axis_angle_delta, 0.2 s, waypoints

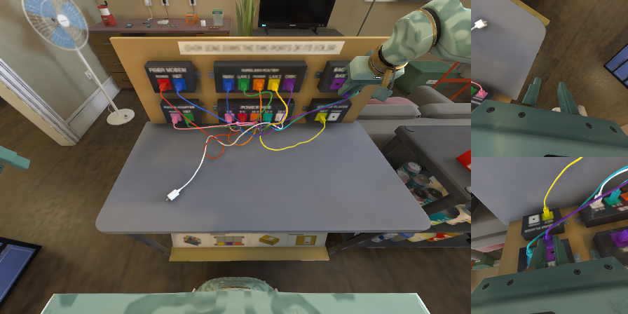R 627 -342 211, 52 0 -85, 0 100 0, 16. L 342 447 218, 20 6 -98, -27 96 0, 34. Base. Head 0 51. Camera 154 0 476, 63 0 -78, 0 -100 0

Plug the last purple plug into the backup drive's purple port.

right position: 1.7 -0.2 0.0; rotation: -0.44 0.90 0.00 1.1; gripper: 0.0
left position: 0.0 0.0 0.0
base: 0.0 0.0 0.0
head: 0.1 0.0
